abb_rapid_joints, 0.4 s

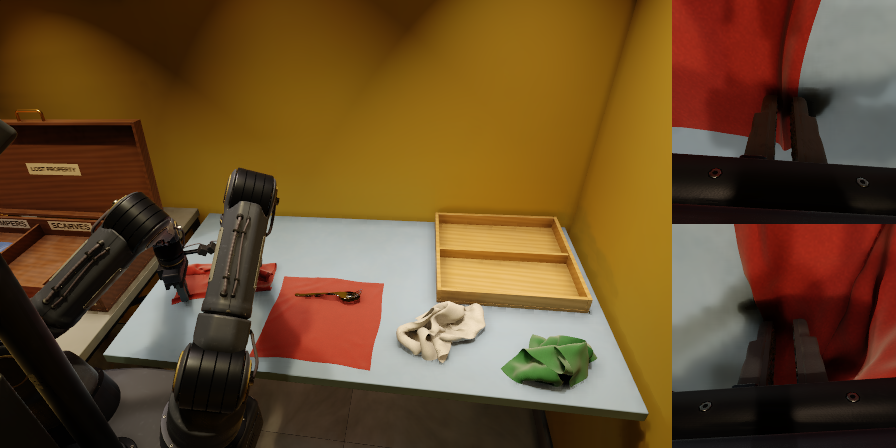R joints -12 55 4 85 -30 50 -67, 522 -68 794, 0 0 -100, 97 24 0, 14. L joints -55 73 -68 101 -123 -54 79, 464 115 793, 0 0 -100, -95 -33 0, 10. Torso joints 465. Base. Camera -357 -533 1634, 81 18 -56, 17 -98 -7
T_ROB_R: MoveAbsJ [-12.4,54.9,4.3,85.1,-30.4,49.7,-67.0], vmax, fine, tool0;
T_ROB_R: g_MoveTo 13.9;
T_ROB_L: MoveAbsJ [-54.8,72.5,-67.5,101.3,-123.2,-53.9,78.8], vmax, fine, tool0;
T_ROB_L: g_MoveTo 10.3;
Set_torso [464.8];
Set_base [0.0,0.0,0.0];

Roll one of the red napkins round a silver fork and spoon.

T_ROB_R: MoveAbsJ [-12.4,55.1,4.3,85.0,-30.4,49.6,-67.0], vmax, fine, tool0;
T_ROB_R: g_MoveTo 7.5;
T_ROB_L: MoveAbsJ [-54.6,72.7,-67.3,101.4,-123.0,-53.6,78.7], vmax, fine, tool0;
T_ROB_L: g_MoveTo 7.3;
Set_base [0.1,0.1,0.0];
